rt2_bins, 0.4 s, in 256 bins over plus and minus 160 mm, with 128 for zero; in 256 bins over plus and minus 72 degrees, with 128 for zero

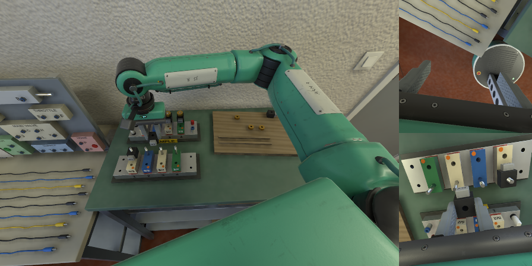R 496 6 158, -1 0 -100, 25 97 0, 29. L 383 449 290, 0 0 -100, 0 -100 0, 110. Base. Head -20 49. Camera 128 -25 553, 62 -23 -75, -34 -94 0

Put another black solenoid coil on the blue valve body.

0 124 154 121 128 128 125 255 128 128 128 128 128 128 0 128 128 128 128 128
